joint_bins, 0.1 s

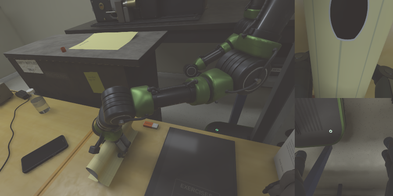R joints -30 0 66 21 -107 33, 275 -68 587, -11 -8 -99, 99 -5 -10, 126, tips 0 -75 146, 12 74 147, -12 74 147. L joints 39 14 83 27 -66 136, 517 520 777, 0 0 -100, 100 0 0, 13, tips 0 14 142, 12 -16 144, -12 -16 144. Torso joints 611. Camera 251 729 1219, 38 -70 -60, -91 -38 -13

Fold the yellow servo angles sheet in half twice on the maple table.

128 128 128 128 128 128 255 128 128 128 128 128 128 128 128 128 128 128 128 128 128 128 14 128 127 128 128 130 128 128 130 128 128
